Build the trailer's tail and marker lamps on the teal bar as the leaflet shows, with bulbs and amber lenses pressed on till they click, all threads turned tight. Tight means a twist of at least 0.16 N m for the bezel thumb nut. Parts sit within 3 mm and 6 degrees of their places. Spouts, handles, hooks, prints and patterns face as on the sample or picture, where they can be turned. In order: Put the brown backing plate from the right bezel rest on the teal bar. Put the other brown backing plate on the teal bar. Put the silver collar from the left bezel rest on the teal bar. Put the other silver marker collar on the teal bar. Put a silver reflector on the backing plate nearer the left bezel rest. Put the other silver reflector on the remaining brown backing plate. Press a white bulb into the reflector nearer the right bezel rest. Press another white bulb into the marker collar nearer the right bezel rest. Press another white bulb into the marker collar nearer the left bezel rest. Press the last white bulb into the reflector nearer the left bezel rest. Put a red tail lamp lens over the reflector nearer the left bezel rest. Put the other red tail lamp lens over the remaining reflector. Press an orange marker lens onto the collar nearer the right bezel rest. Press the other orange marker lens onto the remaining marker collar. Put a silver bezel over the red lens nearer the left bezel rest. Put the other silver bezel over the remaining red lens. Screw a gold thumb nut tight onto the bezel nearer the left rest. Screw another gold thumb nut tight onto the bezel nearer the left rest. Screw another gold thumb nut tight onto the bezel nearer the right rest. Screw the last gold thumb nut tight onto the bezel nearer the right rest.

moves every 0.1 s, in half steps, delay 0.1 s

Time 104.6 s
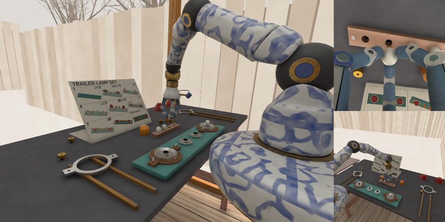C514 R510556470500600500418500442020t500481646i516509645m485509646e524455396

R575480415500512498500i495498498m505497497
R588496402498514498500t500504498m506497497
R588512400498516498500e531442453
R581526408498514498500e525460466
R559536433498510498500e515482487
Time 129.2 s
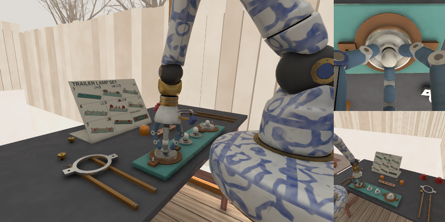C514 R503567390498600499410498457035t500474646i522513647m478513647e524433355

hold
R500476500t500497500i503502500m497502500
R500454502t500491500i508505500m492505500
R499444512t500488500i511506500m489506500
R495450532500500498500i509505500
R488466565t500495500m495503500
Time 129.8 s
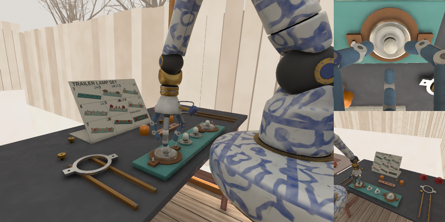C514 R502556393498600499410498457057t500463646i532518647m469518647e529428352

R483486593500500496500
R481508609
R483522609e452550558
R488526585502500500500e461544548
R490522557
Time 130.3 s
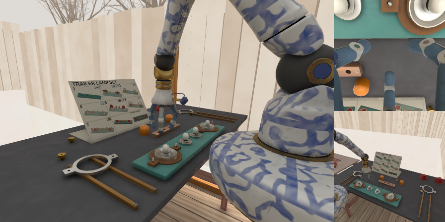C514 R498558418500600499410500457061t500461646i534519647m467519647e520438365

R495512528502500500500
hold
hold
hold
hold
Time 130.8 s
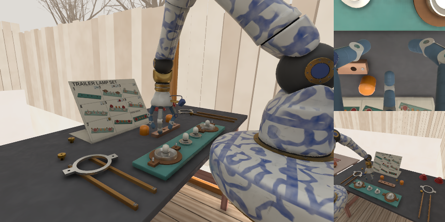C514 R498559422500600500410500457061t500461646i534519647m467519647e518440367

B502497500
B507491500
B512483500
B516477500
B520471500
B525465500
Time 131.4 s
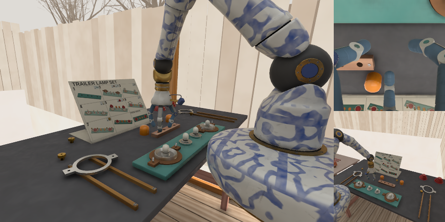C514 R497559431500600500410500457061t500461646i534519647m467519647e518440378

B529459500
B532455501
B535451501
B538447500
R500500502 B540444500
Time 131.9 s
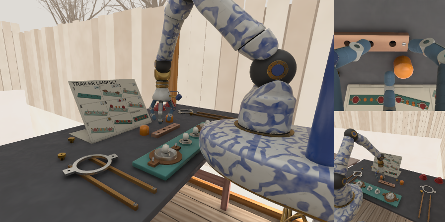C514 R496559459500600500410500456061t500461646i534519647m467519647e517440408

B541442500
B542440501
B542440500
B542441500
B541442500
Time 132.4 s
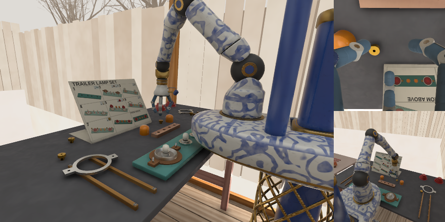C514 R495559497500600500410500456061t500461646i534519647m467519647e516440447

B540443501
B538446501
B536450500
B533454500
B529459500
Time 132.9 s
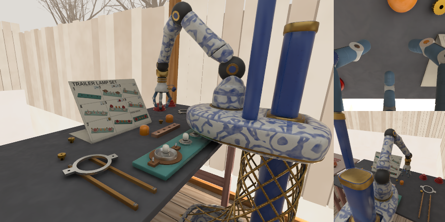C514 R494559532500600500410500456061t500461646i534519647m467519647e515440480

B525464500
B522470500
B517476501
B512482500
B507489500
